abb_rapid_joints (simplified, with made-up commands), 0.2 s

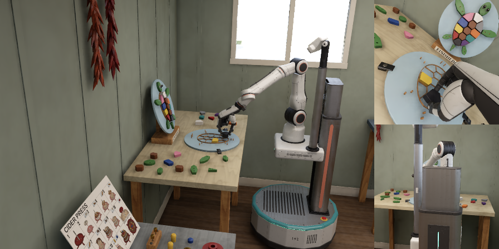R joints -33 -4 123 -46 39 48, 523 234 71, 0 0 -100, 100 0 0, 19, tips 21 39 176, 22 95 178, 9 64 89, -14 61 79, -31 60 72. Torso joints 377. Base. Camera 314 2678 1032, 18 -92 -35, -98 -19 1
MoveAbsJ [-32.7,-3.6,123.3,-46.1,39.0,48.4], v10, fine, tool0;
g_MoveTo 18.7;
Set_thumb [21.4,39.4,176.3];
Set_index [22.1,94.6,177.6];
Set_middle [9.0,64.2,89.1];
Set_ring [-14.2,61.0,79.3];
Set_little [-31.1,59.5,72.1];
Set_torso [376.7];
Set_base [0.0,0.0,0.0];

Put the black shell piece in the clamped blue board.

MoveAbsJ [-32.7,-3.5,123.6,-46.4,38.6,49.0], v20, fine, tool0;
g_MoveTo 3.4;
Set_thumb [22.5,54.5,172.7];
Set_index [24.0,79.1,173.6];
Set_middle [9.0,64.3,89.0];
Set_ring [-14.4,61.5,78.9];
Set_little [-30.5,59.5,72.1];
Set_base [0.0,0.2,0.0];
